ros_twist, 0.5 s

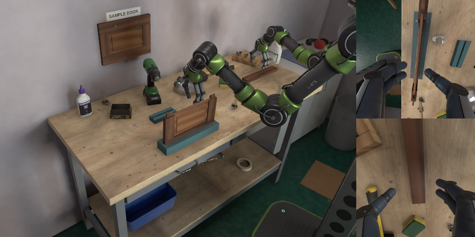R 631 -460 997, 0 1 -100, -97 24 0, 82, tips 0 -50 145, 12 49 147, -12 49 147. L 603 313 1130, -8 0 -100, 96 -26 -8, 36, tips 0 27 145, 12 -26 146, -12 -26 147. Base. Camera -10 1286 1859, 46 -66 -59, -80 -60 4

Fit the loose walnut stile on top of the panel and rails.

right_twist: {linear: {x: -0.001, y: -0.001, z: -0.002}, angular: {x: 0.00, y: 0.00, z: 0.00}}
right_gripper: {position: 0.081}
right_thumb: {thumb_x: 0.000, thumb_y: 0.000, thumb_z: 0.000}
right_index: {index_x: 0.000, index_y: 0.000, index_z: 0.000}
right_middle: {middle_x: 0.000, middle_y: 0.000, middle_z: 0.000}
left_twist: {linear: {x: 0.000, y: 0.001, z: 0.000}, angular: {x: 0.00, y: 0.00, z: 0.00}}
left_gripper: {position: 0.036}
left_thumb: {thumb_x: 0.000, thumb_y: 0.000, thumb_z: 0.000}
left_index: {index_x: 0.000, index_y: 0.000, index_z: 0.000}
left_middle: {middle_x: 0.000, middle_y: 0.000, middle_z: 0.000}
cmd_vel: {linear: {x: 0.000, y: 0.000}, angular: {z: 0.000}}
